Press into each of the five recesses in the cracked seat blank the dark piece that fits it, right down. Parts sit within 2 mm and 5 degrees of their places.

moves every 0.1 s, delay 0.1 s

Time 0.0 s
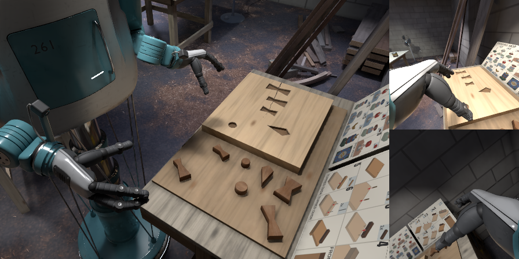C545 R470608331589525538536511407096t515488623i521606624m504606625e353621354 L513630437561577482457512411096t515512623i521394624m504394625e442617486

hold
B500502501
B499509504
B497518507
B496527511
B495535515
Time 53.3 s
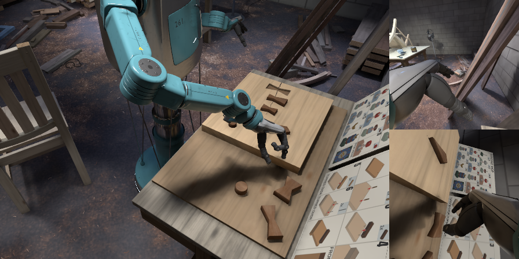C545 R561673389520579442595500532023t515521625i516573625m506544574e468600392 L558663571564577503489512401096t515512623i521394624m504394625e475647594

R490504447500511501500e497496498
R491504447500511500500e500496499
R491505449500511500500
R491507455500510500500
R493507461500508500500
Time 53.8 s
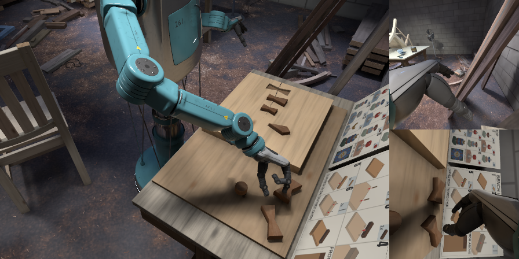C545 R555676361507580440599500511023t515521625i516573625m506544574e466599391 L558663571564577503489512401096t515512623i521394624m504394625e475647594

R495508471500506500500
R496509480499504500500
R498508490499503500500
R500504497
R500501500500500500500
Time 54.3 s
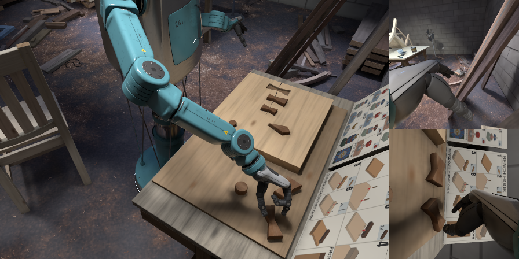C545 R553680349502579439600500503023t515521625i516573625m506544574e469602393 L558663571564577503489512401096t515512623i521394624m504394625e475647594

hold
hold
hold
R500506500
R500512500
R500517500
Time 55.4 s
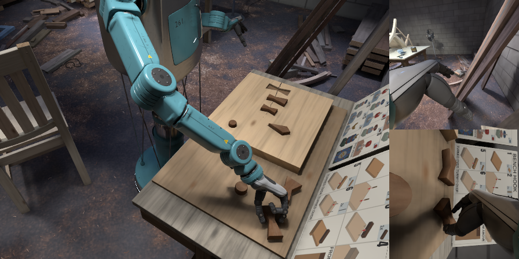C545 R553690349502579439600500503021t515522625i515573625m506544574e472609397 L558663571564577503489512401096t515512623i521394624m504394625e475647594

R500502500t500506500i500494500
R500501500t500505500i500494500
Rt500505500i500495500
Rt500505500i500494500
Rt500505500i500494500
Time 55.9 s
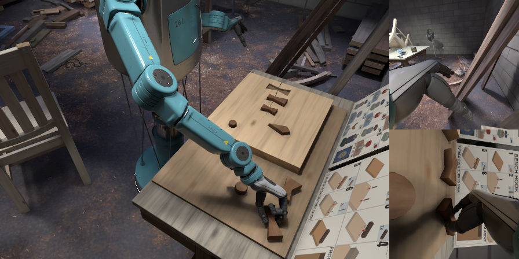C545 R553691349502579439600500503009t515530625i516566626m506544574e473610397 L558663571564577503489512401096t515512623i521394624m504394625e475647594

Rt500505500i500494500
Rt500503499i500496499
Rt500508497i501492497m500500498
Rt501513495i502488495m500500497
Rt501514495i502487495
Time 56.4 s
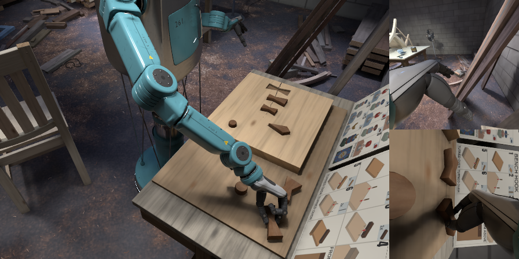C545 R553691349502579439600500503004t515533624i516562625m506544572e473610397 L558663571564577503489512401096t515512623i521394624m504394625e475647594

Ri502487496m500500497
R500497500m500500497
R500494500m500500497
R500489500m500500497
R501484501
R500480500m500500497
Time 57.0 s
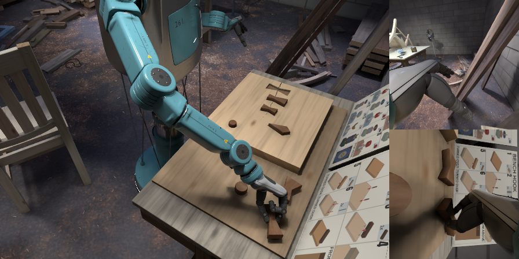C545 R553688349502579439600500503004t515534624i516562625m506544569e472608396 L558663571564577503489512401096t515512623i521394624m504394625e475647594

R500479500
R500483500m500500497e497485493
R500488500
R500493500m500501497
R500496500
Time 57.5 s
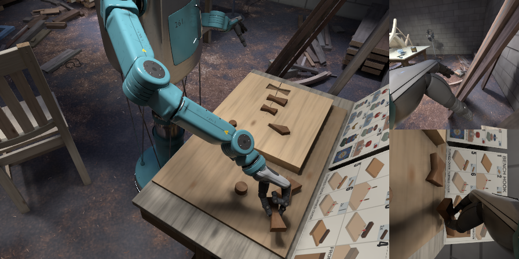C545 R553679349502579439600500503004t515534624i516562625m506544565e469601392 L558663571564577503489513401096t515512623i521394624m504394625e475647594

R500499500
hold
hold
R501496506500499500500
R503492513500498500500
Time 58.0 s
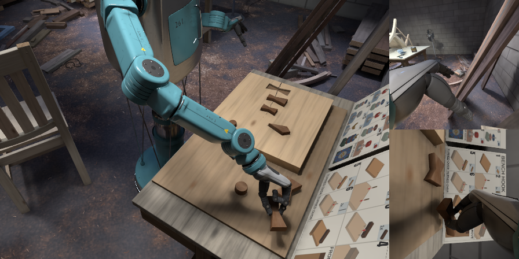C545 R553678349502579439600500503005t515534624i516562625m506545563e469601392 L558663571564577503489512401096t515512623i521394624m504394625e475647594

R506490524500496500500
R508490535500493500500
R510491545500491500500
R511493551500490500500
R512495554500490500500e504498501
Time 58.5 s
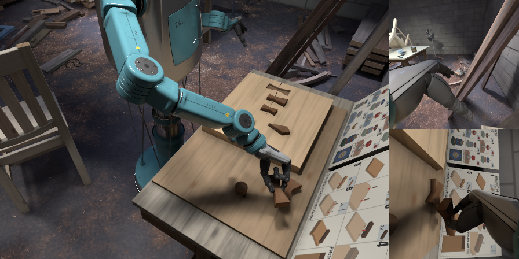C545 R558673370510579440599500517005t515534624i516562625m506545563e466599390 L558663571564577503489513401096t515512623i521394624m504394625e475647594

R512496554500490500500e508499503
R512497554500490500500e510501504
R512498554501490500500e512502505
R512499554501490500500e515504507
R512498554500490500500e518504509
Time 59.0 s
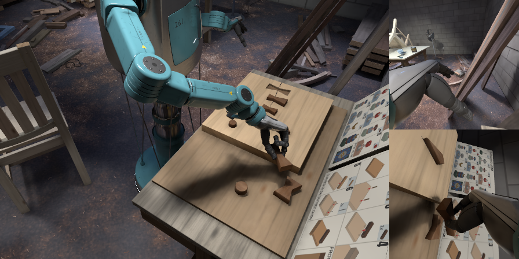C545 R565671399521579443594500535005t515534624i516562625m506545563e472599393 L558663571564577503489513401096t515512623i521394624m504394625e475647594

R512499554500490500500
R512499554500490500500
R512500554501489500500
R512500553501489500500e523505515
R512501554500490500500e525504518
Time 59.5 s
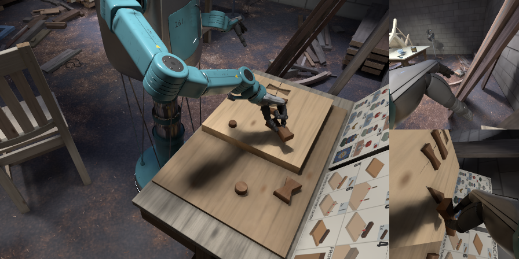C545 R571671426531580448586499550005t515534624i516562625m506545563e481602398 L558663571564577503489513401096t515512623i521394624m504394625e475647594

R512501554500490499500e525505520
R512501554500490499500
R512501553500490500500
R513501553501490500500
R512503554501489500500e524504529
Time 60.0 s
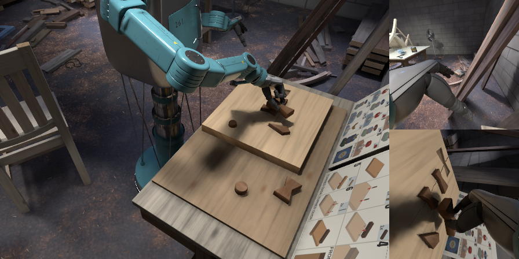C545 R578671455540579454576499566005t515534624i516562625m506545563e494605410 L558663571564577503489513401096t515512623i521394624m504394625e475647594

R512504554500489500500e523503531
R512503553500490499500e521504533
R512505553501490500500e519505535
R512506551500490500500e517505536
R510508546500491500500e513509535
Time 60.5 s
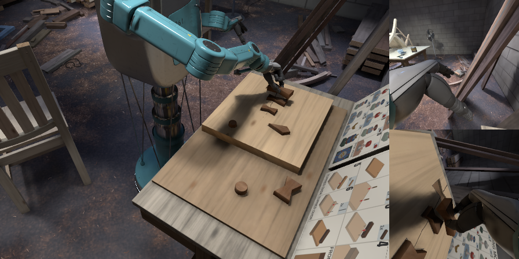C545 R585674487549579464560499580005t515534624i516562625m506545563e508608431 L558663571564577503489513401096t515512623i521394624m504394625e475647594

R508510539501492499500e506515530
R505512525501495499500e499519521
R502513511e495520513
R501509504500499500500e494515506
R501504501e496510503
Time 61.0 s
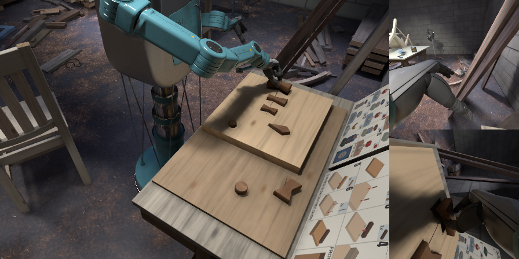C545 R588680499552579468554498584005t515534624i516562625m506545563e508615441 L558663571564577503489512401096t515512623i521394624m504394625e475647594

R500502500
hold
hold
hold
R499501498
R499502497e496505499
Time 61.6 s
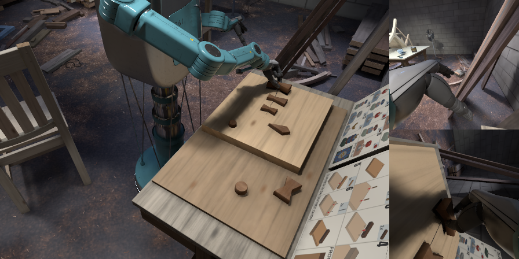C545 R588681499552579469553498584005t515534624i516562625m506545563e507618442 L558663571564577503489512401096t515512623i521394624m504394625e475647594

R500503498e495508500
R500503499e496508501
R500503500e496507502
R500502501e496506502
R500503501e496507503
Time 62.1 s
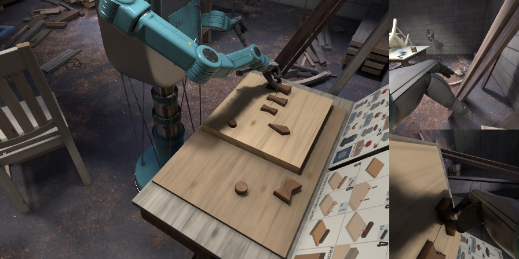C545 R588682499552579468554498584005t515534624i516562625m506545563e505621442 L558663571564577503489512401096t515512623i521394624m504394625e475647594

R500503500e496507502
R500502500e497506502
R500502500e497505501
Re498503501
hold
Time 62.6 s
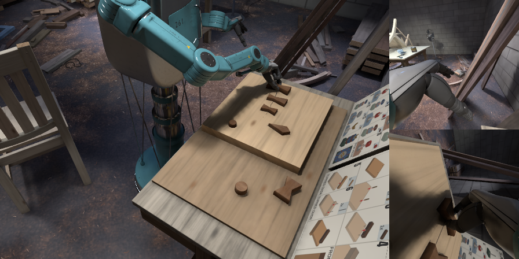C545 R588683499552579469553498584004t515534624i516562625m506545563e503624443 L558663571564577503489512401096t515512623i521394624m504394625e475647594

Rt501512497i502486495
hold
hold
R500502499
R500504499
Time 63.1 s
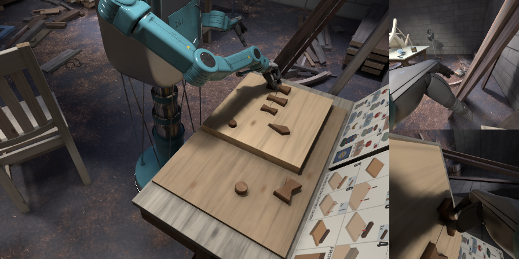C545 R588684499552579469553498584005t515533624i515562625m506545563e503625443 L558663571564577503489512401096t515512623i521394624m504394625e475647594

R499505500
R499505500t501509497i502490497
R500506499t501503499i501496499
R500507499t501499500i500501500
R500506499t501499500
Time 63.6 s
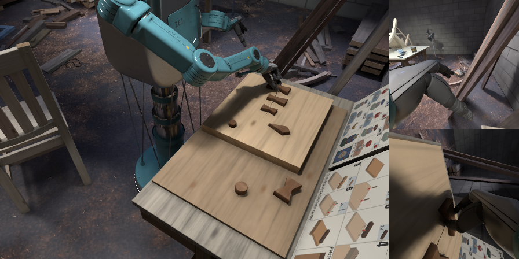C545 R588684499553579469553498585005t514533624i515562625m506545563e502625444 L558663571564577503489512401096t515512623i521394624m504394625e475647594

R500505498t502498500i500502500
R500503498t502497500i500503500
R500502498t502492500i500507500m500500502
Rt502488500i500511500
Rt502487500i500512500m500499507
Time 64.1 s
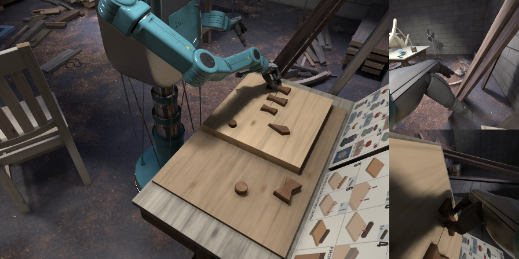C545 R588684499552579469553498585011t514530624i515566625m506545563e502625444 L558663571564577503489512401096t515512623i521394624m504394625e475647594

Rt502489501i500510500m500500506
Rt503492501i500506500m500500506
R500501499t502497501i500501500m500499506
R500497499t502504500i500497500
R499492499t502507500i501495500m500499502
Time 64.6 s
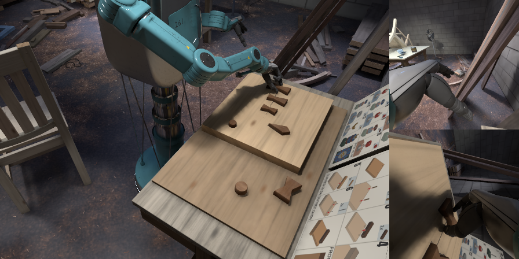C545 R588684499552579468553499584025t515519624i515576625m506543573e503625443 L558663571564577503489512401096t515512623i521394624m504394625e475647594

R499485499t501498502i500503502
R497479497t500478502i500520502
R490474493t500467499i500527499m500500501
R483472489t500471497i500525497
R477470485
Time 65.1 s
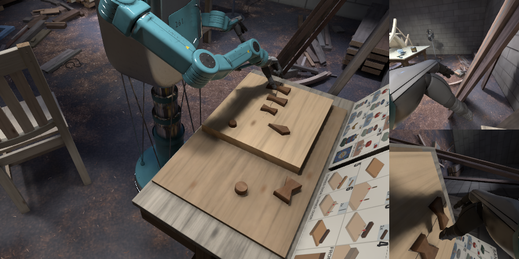C545 R584674497552579469553498585055t515500626i515596626m506543574e503622438 L558663571564577503489512401096t515512623i521394624m504394625e475647594

R474470482
R474474483e490488470
R477479485
R481484488
R486488491
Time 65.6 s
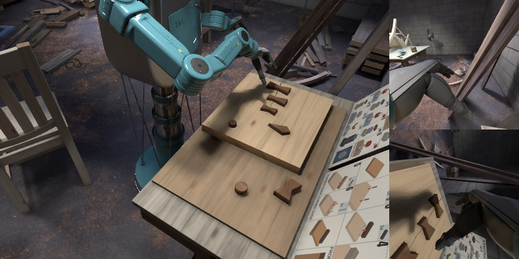C545 R572660488553579469553498585071t515488623i515605624m506543575e497617422 L558663571564577503489512401096t515512623i521394624m504394625e475647594

R492493495
R496497497
hold
hold
hold
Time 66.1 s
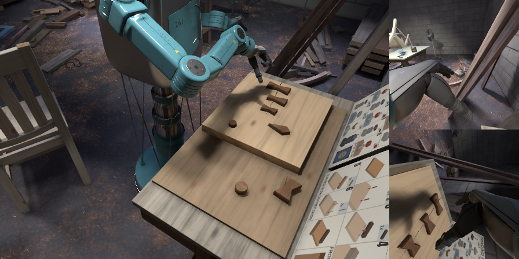C545 R568657486552579469553498584071t515488623i515605624m506543575e495616418 L558663571564577503489512401096t515512623i521394624m504394625e475647594

hold
hold
hold
hold
hold
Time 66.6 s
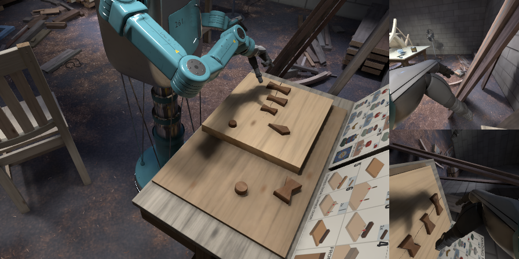C545 R568657486552579468554498584071t515488623i515605624m506543575e495616418 L558663571564577503489512401096t515512623i521394624m504394625e475647594

hold
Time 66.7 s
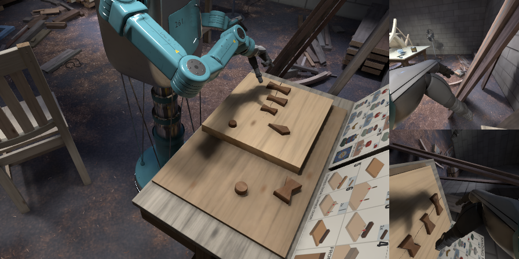C545 R568657486552579468554498584071t515488623i515605624m506543575e495616418 L558663571564577503489512401096t515512623i521394624m504394625e475647594

hold
hold
hold
hold
hold
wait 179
done
